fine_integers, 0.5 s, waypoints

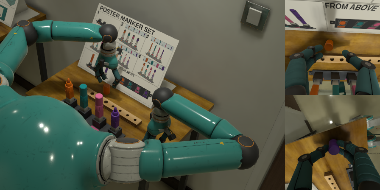R 385 -207 36, 1 0 -100, -90 43 0, 17, tips 0 -16 145, 12 18 147, -12 19 146. L 558 105 70, 1 0 -100, -18 -98 0, 50, tips 0 34 145, 12 -33 147, -12 -33 146. Base. Camera -436 -502 1069, 67 30 -67, 47 -88 7
38455,-20661,3627,-16786,26464,-12,1747,0,-1614,14500,1152,1822,14665,-1152,1865,14615,55779,10525,7037,31258,-2818,85,4988,0,3381,14497,1151,-3314,14653,-1151,-3321,14639,0,0,0

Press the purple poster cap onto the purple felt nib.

38018,-14766,13595,-16792,26450,235,273,0,837,13300,1151,-378,13765,-1152,-86,13815,55770,10546,7049,31257,-2813,90,4999,0,3392,14494,1151,-3327,14647,-1152,-3332,14632,-15,-16,0
